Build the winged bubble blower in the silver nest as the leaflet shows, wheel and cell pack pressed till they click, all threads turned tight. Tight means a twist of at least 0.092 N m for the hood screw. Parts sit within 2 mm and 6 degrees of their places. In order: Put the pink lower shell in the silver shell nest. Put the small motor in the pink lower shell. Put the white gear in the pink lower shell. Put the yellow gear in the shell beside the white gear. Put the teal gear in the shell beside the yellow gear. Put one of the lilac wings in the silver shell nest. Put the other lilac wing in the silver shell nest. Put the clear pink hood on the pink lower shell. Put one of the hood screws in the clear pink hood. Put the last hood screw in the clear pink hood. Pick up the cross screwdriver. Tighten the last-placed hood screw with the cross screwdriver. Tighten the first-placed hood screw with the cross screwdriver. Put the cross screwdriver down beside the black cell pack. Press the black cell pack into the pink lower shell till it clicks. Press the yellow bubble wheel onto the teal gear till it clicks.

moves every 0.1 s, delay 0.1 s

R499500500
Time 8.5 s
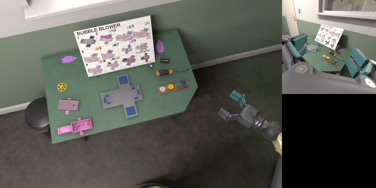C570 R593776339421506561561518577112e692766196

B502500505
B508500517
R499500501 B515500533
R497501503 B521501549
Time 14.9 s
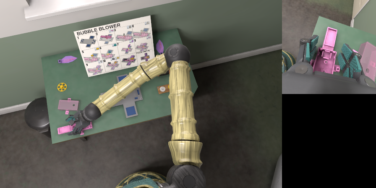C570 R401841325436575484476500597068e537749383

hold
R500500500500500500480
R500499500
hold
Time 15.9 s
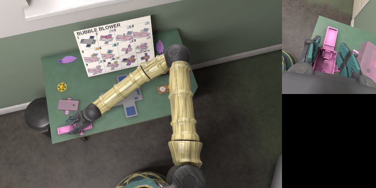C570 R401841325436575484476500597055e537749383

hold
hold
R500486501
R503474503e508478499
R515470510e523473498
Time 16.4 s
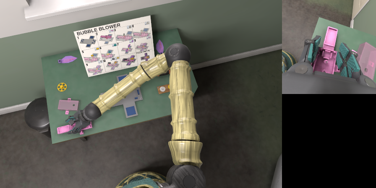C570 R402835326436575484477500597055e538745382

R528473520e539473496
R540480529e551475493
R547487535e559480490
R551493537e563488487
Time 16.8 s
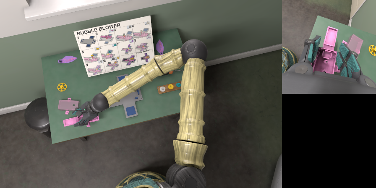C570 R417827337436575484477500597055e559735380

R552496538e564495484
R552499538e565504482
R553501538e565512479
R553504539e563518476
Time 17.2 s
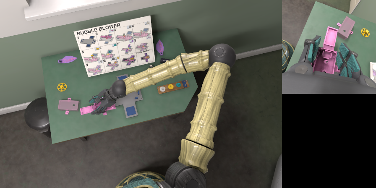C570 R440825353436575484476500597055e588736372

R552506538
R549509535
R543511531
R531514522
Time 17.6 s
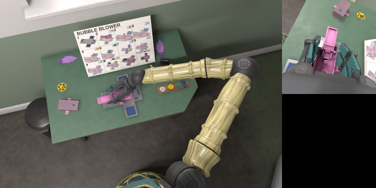C570 R461829368435575484476500597055e610745361

R519514514
R508509506
hold
hold
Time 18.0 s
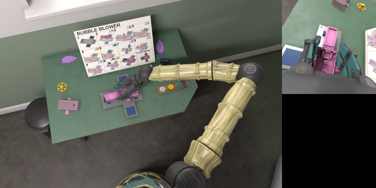C570 R466832371436575484476500597055e613747359

hold
R500500500
hold
R499502498
R498503497
R498504497
R499505499
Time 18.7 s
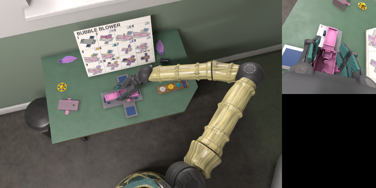C570 R465834371436575484476500597055e612747359

R500505499
R500505500
R499505500
R499505500
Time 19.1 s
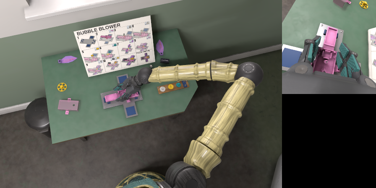C570 R465836371436575484476500597055e611748360

R500505499
R500506500
R500507500500499499500
R500504500
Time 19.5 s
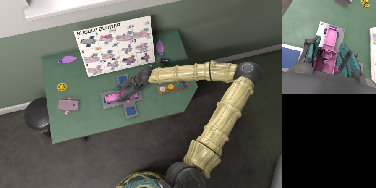C570 R465839371436575484476501597055e611748360

R500499500500500500500
hold
hold
hold
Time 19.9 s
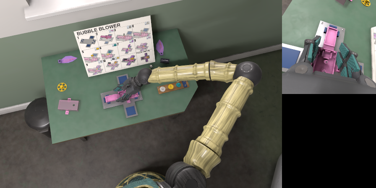C570 R465839371436575483476501597055e611748360

hold
hold
R499500500501500500510
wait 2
R500499499
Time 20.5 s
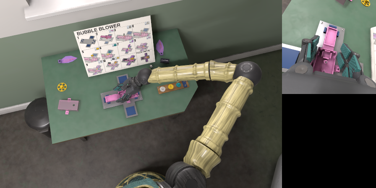C570 R465839371436575484476500597065e611748360

hold
hold
hold
R500488500
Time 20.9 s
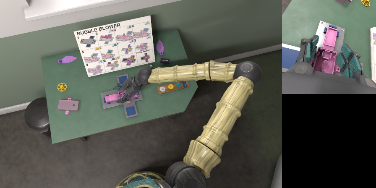C570 R465838371436575484476500597065e611748360

R501475501500501500500
R506468506500506500500
R512468514500513500467
R520475524500521500500
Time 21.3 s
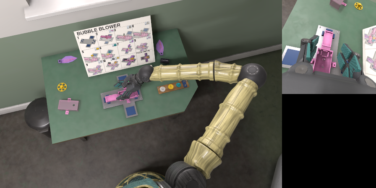C570 R468826374435575490486500599065e618747355

R526484530500527500500
R529491532500530501500
R529494533500531501500
R529496534500531500500
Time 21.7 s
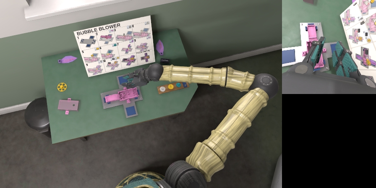C570 R480822388436575518528501596032e630753345

R529498534501530500500
R530500533501530500500
R531500533501531500500
R530501534501531500500
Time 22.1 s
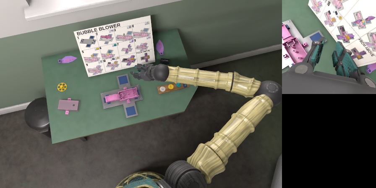C570 R493821402450575544567501574032e634756340

R530503534501531500500
R530506532501531499500
R528507530501529499500
R521509523501521499500
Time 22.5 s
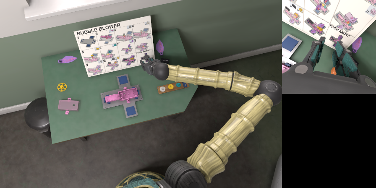C570 R506823416474574562593501538032e632754342

R513511514501514499500
R506508506500507499500
hold
hold
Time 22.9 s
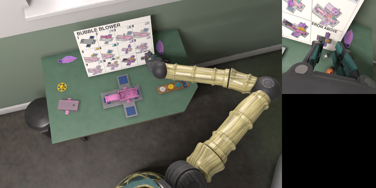C570 R510826420483575564597500526032e630753345

hold
hold
hold
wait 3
R500498499501508500500
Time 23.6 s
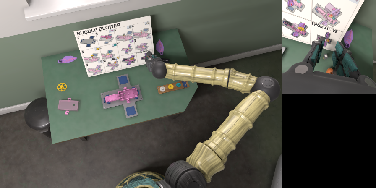C570 R510826420483575564597500526032e630753345

R501497499501516500500
R500497499500523500500
R501497500500529500500e468486527
R501497500500531500500
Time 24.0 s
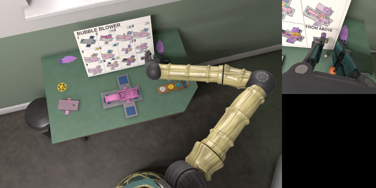C570 R511825420504574567600500494032e620748353

R501498499500532500500
R502496499500532500500
R501497498500532499500
R501498498500531499500
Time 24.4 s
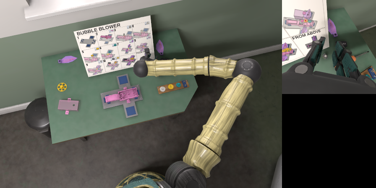C570 R512824420533574558587501450032e604742364

R501500498500529500500
R501504499500523500500
R501507499499515499500
R500505499499508499500
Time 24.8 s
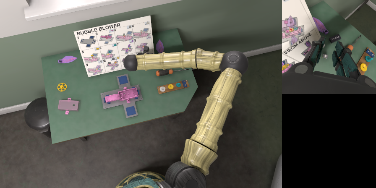C570 R513826419551574544565500424032e593741370

R499501499500503500500
hold
R500499499
hold
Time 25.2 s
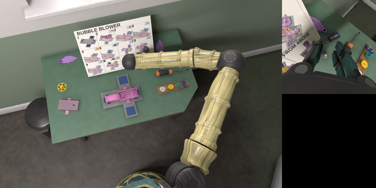C570 R512827419552574542563500423032e592741370

hold
hold
R500499500
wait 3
R500507499500498500500
R499515498500497500500
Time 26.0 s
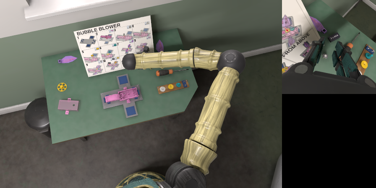C570 R513828419551574543564500423032e592741370

R499519498
R499518499500499500500
R500514500
R500509499
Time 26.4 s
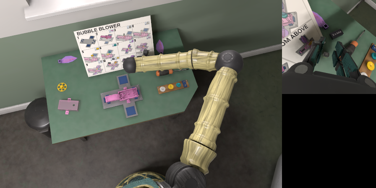C570 R512835419551574544566500425032e590743371

R500505499
hold
hold
R500498500500500500477
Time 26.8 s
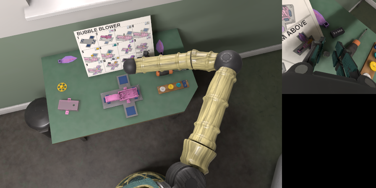C570 R512837419550575544566500425032e590743371

hold
hold
hold
hold
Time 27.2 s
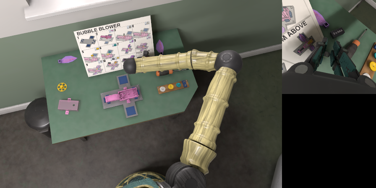C570 R513837419550574544566500425019e590743371

R500500499
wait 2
R500487499
R499474499500499500500
R497465497500497500500
R494464495500492500500
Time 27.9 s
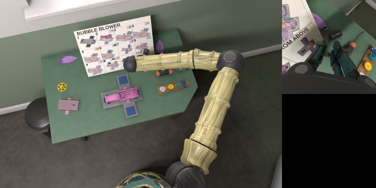C570 R512827419549575545567500426019e593740370

R489472490501483500500
R484482484501474500500
R481490481500469499500
R480495481500468500500
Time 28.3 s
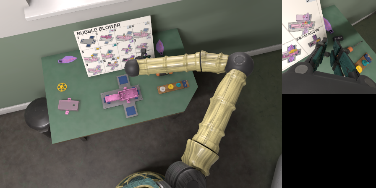C570 R506819413531574559589500454019e602739365

R480497481500469500500
R480498481500469500500
R480498481500468500500e528514483
R480498480500468501500
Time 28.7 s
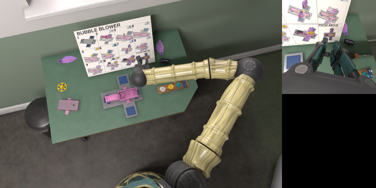C570 R497818405502574567600499498019e612742359

R481498480500468501500
R481499480500468501500
R480499480500468500500
R480499480500468500500
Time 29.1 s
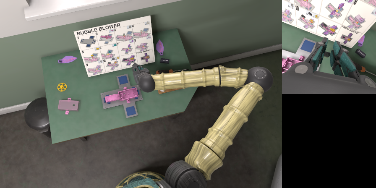C570 R489817396471574561590499544019e622747351

R480500480499468501500
R481501480499468501500
R481501480500468500500
R482502480500468500500
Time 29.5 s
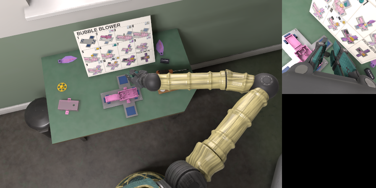C570 R481817388447574541560499580019e628750347

R482503480499469500500
R482503480499470501500
R482502481499470501500
R483503482500471500500
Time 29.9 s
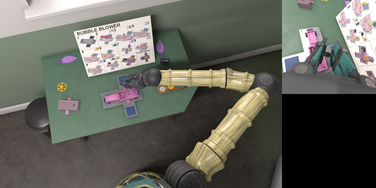C570 R473818379434574513519500598019e626749348

R483506482500471500500e480491516
R483511481499471500500e476493519
R487517486499477500500
R492520492500487500500
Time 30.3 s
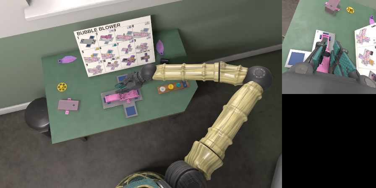C570 R467823372434574486479500598019e617745355

R497515496500494500500
hold
hold
hold
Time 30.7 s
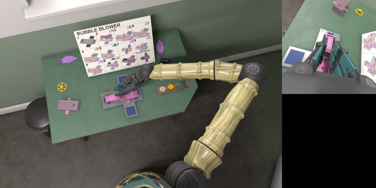C570 R466827371435574483474500597019e615745357

hold
R499501500
R499503500
R499505500500500499500
R499505499
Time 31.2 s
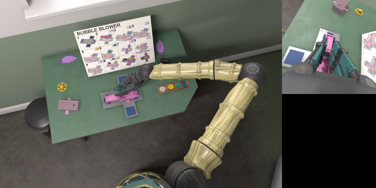C570 R466828371435574483474500597019e614745358

R500505499
R500505500
R500506500
R499506499
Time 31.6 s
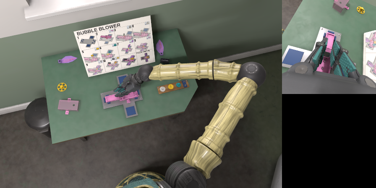C570 R466830371435574483474500597019e613745358

R499505499
R500505500
R500505500
R500506500
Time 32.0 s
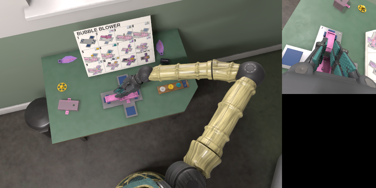C570 R465832371435574483474500597019e612746359

R500505500
R500500500
hold
hold
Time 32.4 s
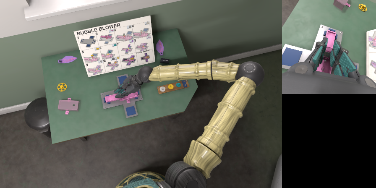C570 R465833371435574483474500597019e612746359

hold
hold
hold
R500500499500500500510
hold
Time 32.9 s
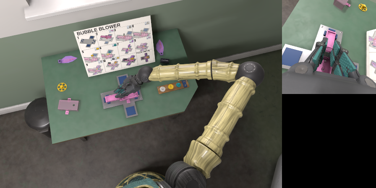C570 R466833371435574482474500597022e612746359

hold
R499499500
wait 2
R501487500
R504476500500502500530
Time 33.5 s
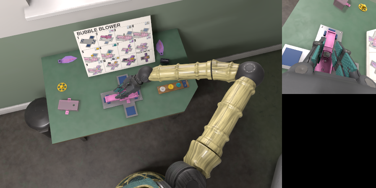C570 R466833371435574482474500597029e613746359

R519475503500509499500
R535481507500518499500
R546486510500523499500
R551491511500526499500
